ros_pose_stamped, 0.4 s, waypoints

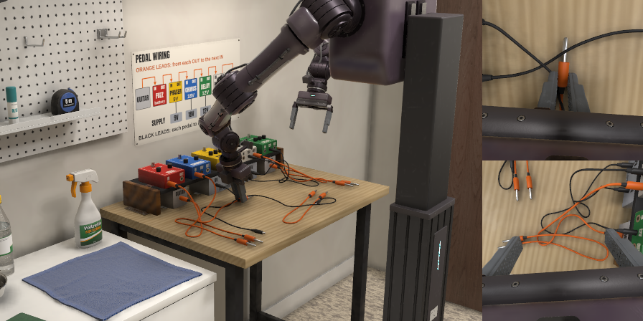R 441 -272 184, -10 46 -88, 98 21 0, 110. L 464 62 17, -3 -31 -95, -99 12 -1, 13. Base. Camera -834 1639 741, 61 -74 -28, -77 -64 1
right_pose: {position: {x: 0.4415, y: -0.2720, z: 0.1844}, orientation: {x: -0.611, y: -0.754, z: -0.151, w: 0.188}}
right_gripper: {position: 0.1096}
left_pose: {position: {x: 0.4635, y: 0.0623, z: 0.0168}, orientation: {x: 0.654, y: -0.740, z: 0.106, w: 0.116}}
left_gripper: {position: 0.0128}
base: {forward: 0.0000, left: 0.0000, turn_left: 0.000}

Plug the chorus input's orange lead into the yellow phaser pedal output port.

right_pose: {position: {x: 0.4415, y: -0.2715, z: 0.1846}, orientation: {x: -0.611, y: -0.754, z: -0.151, w: 0.188}}
left_pose: {position: {x: 0.4707, y: 0.0808, z: 0.0473}, orientation: {x: 0.717, y: -0.680, z: 0.112, w: 0.106}}
left_gripper: {position: 0.0000}
base: {forward: -0.0001, left: 0.0000, turn_left: 0.000}
